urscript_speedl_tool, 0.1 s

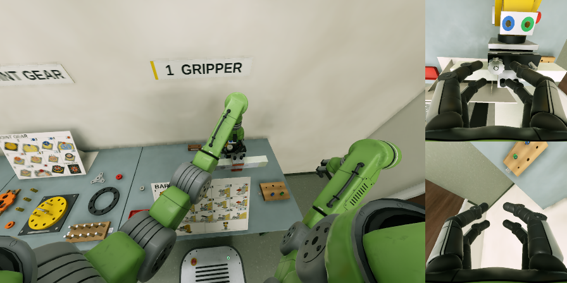R 488 548 286, 24 94 24, -71 0 71, 24, tips 19 -20 147, 18 20 147, -18 20 147, -18 -20 146. L 86 550 427, 0 100 -4, 100 0 9, 47, tips 19 31 146, 18 -31 147, -18 -26 147, -18 26 146. Base. Camera 1613, 0 76 66, 100 0 0

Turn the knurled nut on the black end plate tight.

speedl(in_tool([0.000, 0.000, 0.000, 0.00, 0.00, 0.00]), a=5) # right
rq_move(206) # right
set_thumb([0.000, 0.000, 0.000]) # right
set_index([0.000, 0.000, 0.000]) # right
set_middle([0.000, 0.000, 0.000]) # right
set_ring([0.000, 0.000, 0.000]) # right
speedl(in_tool([-0.011, 0.015, -0.014, -0.09, 0.03, -1.10]), a=5) # left
rq_move(177) # left
set_thumb([0.000, -0.011, 0.002]) # left
set_index([0.000, 0.000, 0.000]) # left
set_middle([0.000, 0.000, 0.000]) # left
set_ring([0.000, 0.000, 0.000]) # left
set_base([0.000, 0.000, 0.00])
